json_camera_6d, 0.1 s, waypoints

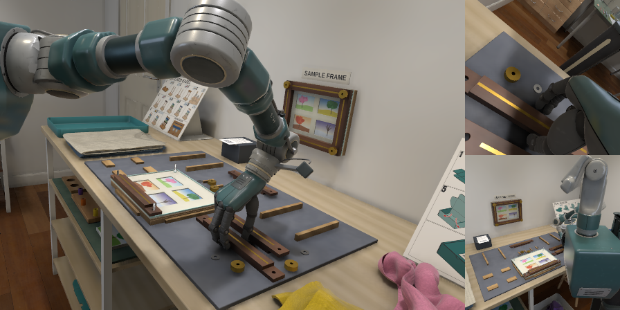R 5 174 717, -10 96 28, -80 9 -60, 38, tips 15 21 125, 24 73 125, 6 73 126, -10 40 66, -21 39 59. Base. Camera 1188, 10 -96 -27
{"arm": {"position": [0.005, 0.174, 0.717], "rotation": [0.596, 0.280, -0.753, -0.797, 0.093, -0.597], "gripper": 0.038, "thumb": [0.015, 0.021, 0.125], "index": [0.024, 0.073, 0.125], "middle": [0.006, 0.073, 0.126], "ring": [-0.010, 0.040, 0.066], "little": [-0.021, 0.039, 0.059]}, "base": [0.000, 0.000, 0.000]}

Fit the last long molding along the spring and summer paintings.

{"arm": {"position": [0.005, 0.176, 0.717], "rotation": [0.596, 0.286, -0.750, -0.796, 0.088, -0.599], "gripper": 0.032, "thumb": [0.015, 0.026, 0.125], "index": [0.024, 0.070, 0.125], "middle": [0.006, 0.069, 0.126], "ring": [-0.010, 0.040, 0.066], "little": [-0.020, 0.038, 0.058]}, "base": [-0.001, 0.000, -0.001]}
